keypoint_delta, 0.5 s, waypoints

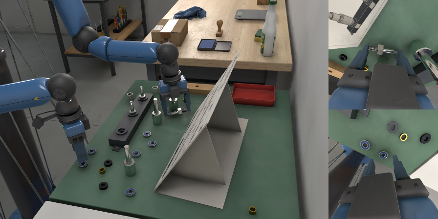R -298 614 749, 0 100 1, 45 1 -89, 50. L 4 641 998, 9 100 1, -98 9 -15, 75. Base. Camera 669, -4 54 84, 100 7 0

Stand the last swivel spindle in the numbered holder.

R500500500 L507474474506497481475505522 B500500500
